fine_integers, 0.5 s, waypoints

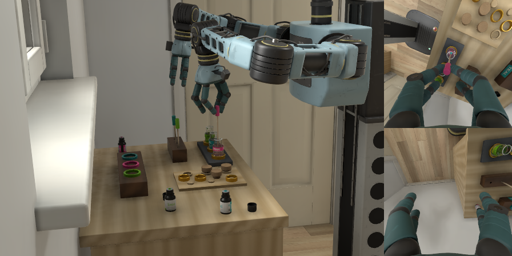R 469 -233 201, 17 -1 -99, 9 100 0, 112, tips 19 -66 131, 19 66 131, -19 66 131, -19 -66 131. L 402 65 162, -9 -6 -99, 92 38 -10, 6, tips 19 10 130, 19 -12 132, -19 -24 131, -19 24 131. Base. Camera 684 1572 522, -14 -95 -26, -99 15 -3
46880,-23296,20113,1264,29682,-103,11170,1860,-6587,13115,1857,6571,13121,-1857,6571,13121,-1857,-6572,13121,40246,6477,16219,-17230,-25772,1547,604,1854,1017,13036,1857,-1207,13202,-1857,-2397,13140,-1857,2401,13139,0,0,0

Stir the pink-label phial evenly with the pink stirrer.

46865,-23417,20094,1265,29677,-113,11170,1860,-6583,13116,1857,6567,13123,-1857,6567,13123,-1857,-6567,13123,39877,6211,13831,-16996,-25322,2914,0,1853,-4,12575,1857,416,12479,-1857,-2380,13141,-1857,2383,13140,0,-7,-1
